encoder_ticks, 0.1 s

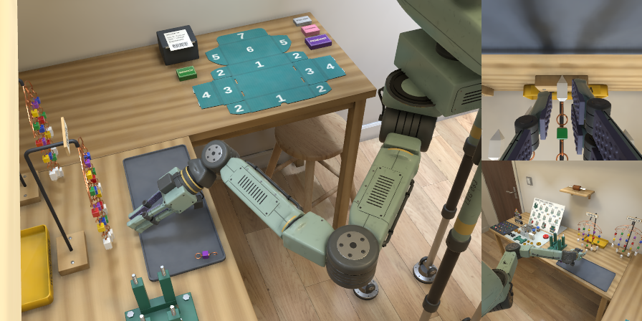R joints -50 82 91 119 -25 -74 -77, 856 -72 65, 86 1 -51, -1 100 1, 19. Torso joints 587. Base. Camera 813 715 983, -19 -68 -71, -95 30 -4
1482,2985,3085,3402,1758,1205,1176,19,587,0,0,2048

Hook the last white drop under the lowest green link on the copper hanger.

1480,2987,3081,3409,1755,1199,1175,59,587,0,0,2048
